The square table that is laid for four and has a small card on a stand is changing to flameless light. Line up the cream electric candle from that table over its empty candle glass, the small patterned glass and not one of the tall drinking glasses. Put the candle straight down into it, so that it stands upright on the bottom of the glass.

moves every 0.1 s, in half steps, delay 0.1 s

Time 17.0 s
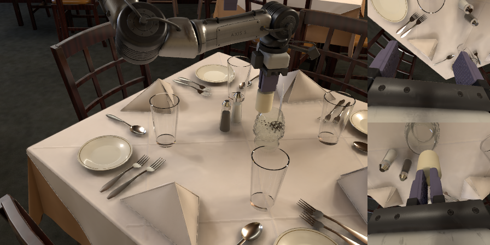C535 R559615454500600500515500401009e480567427 L537582524500600500497500400094e524542604

R529514514
R515512507501500498500
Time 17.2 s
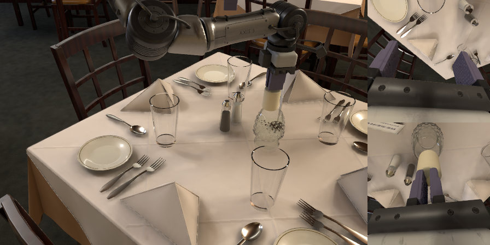C535 R563616456499600500515500401009e485567431 L537582524500600500497500400094e524542604

hold
hold
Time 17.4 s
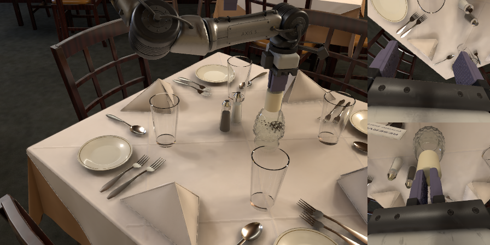C535 R564617457500600500515500401009e486567433 L537582524500600500497500400094e524542604

hold
R500512500
R500528500
